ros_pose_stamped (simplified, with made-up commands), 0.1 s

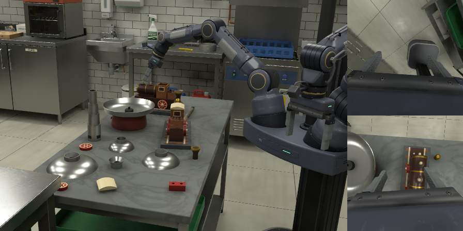R 282 -829 981, 36 -28 -89, -61 -79 0, 88. L 422 318 1053, 0 0 -100, 0 -100 0, 110. Base. Camera 1290 959 1441, -53 -79 -31, -84 54 3
right_pose: {position: {x: 0.2824, y: -0.8286, z: 0.9811}, orientation: {x: 0.921, y: -0.312, z: 0.220, w: 0.076}}
right_gripper: {position: 0.0878}
left_pose: {position: {x: 0.4219, y: 0.3178, z: 1.0533}, orientation: {x: -1.000, y: 0.000, z: 0.001, w: 0.001}}
left_gripper: {position: 0.1100}
base: {forward: 0.0000, left: 0.0000, turn_left: 0.000}

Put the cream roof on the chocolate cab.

right_pose: {position: {x: 0.3172, y: -0.7807, z: 1.0011}, orientation: {x: 0.960, y: -0.203, z: 0.187, w: 0.043}}
left_pose: {position: {x: 0.4220, y: 0.3179, z: 1.0532}, orientation: {x: -1.000, y: 0.000, z: 0.000, w: 0.000}}
